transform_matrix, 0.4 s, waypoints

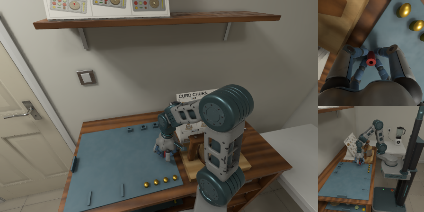R 447 5 32, 0 0 -100, 16 99 0, 29, tips 0 -24 157, 24 0 158, 0 24 157, -23 0 158. Base. Head -13 38. Camera 24 143 708, 77 -18 -62, -23 -97 0
matrix: -0.987 0.162 0.002 0.447 0.162 0.987 -0.001 0.005 -0.002 0.000 -1.000 0.032; gripper: 0.029; thumb: 0.000 -0.024 0.157; index: 0.024 0.000 0.158; middle: 0.000 0.024 0.157; ring: -0.023 0.000 0.158
base: 0.000 0.000 0.000
head: -0.229 0.664

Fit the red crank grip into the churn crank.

gripper: 0.005; thumb: 0.000 -0.016 0.158; index: 0.016 0.000 0.158; middle: 0.000 0.016 0.158; ring: -0.014 0.000 0.158
head: -0.226 0.663
